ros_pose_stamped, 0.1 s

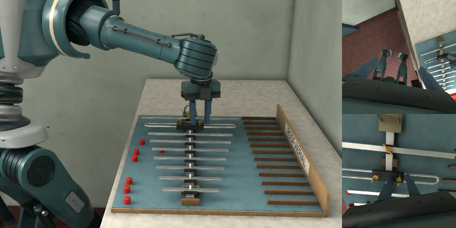R 361 -390 60, -1 0 -100, 78 -62 0, 34. L 352 -10 337, 0 0 -100, 0 -100 0, 110. Base. Camera -775 -1076 564, 77 54 -34, 57 -82 0
right_pose: {position: {x: 0.3612, y: -0.3895, z: 0.0601}, orientation: {x: -0.900, y: -0.435, z: 0.003, w: 0.000}}
right_gripper: {position: 0.0343}
left_pose: {position: {x: 0.3522, y: -0.0098, z: 0.3366}, orientation: {x: 1.000, y: 0.000, z: 0.000, w: 0.000}}
left_gripper: {position: 0.1100}
base: {forward: 0.0000, left: 0.0000, turn_left: 0.000}

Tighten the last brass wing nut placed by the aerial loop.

right_pose: {position: {x: 0.3612, y: -0.3895, z: 0.0601}, orientation: {x: -0.752, y: -0.660, z: 0.003, w: -0.001}}
left_pose: {position: {x: 0.3521, y: -0.0099, z: 0.3366}, orientation: {x: 1.000, y: 0.000, z: 0.000, w: 0.000}}
